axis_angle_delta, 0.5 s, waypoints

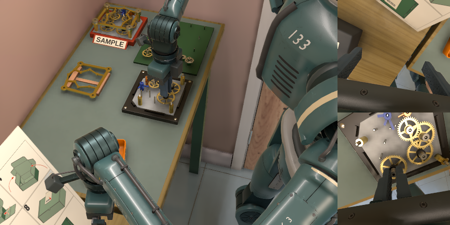R 351 -228 66, -2 0 -100, -46 -89 1, 10. L 456 205 137, 0 0 -100, 0 -100 0, 110. Base. Camera 331 665 940, 1 -68 -73, -100 -3 1

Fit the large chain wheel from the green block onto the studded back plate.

right position: 0.0 0.0 -0.8; gripper: 0.0
base: 0.0 0.0 0.0
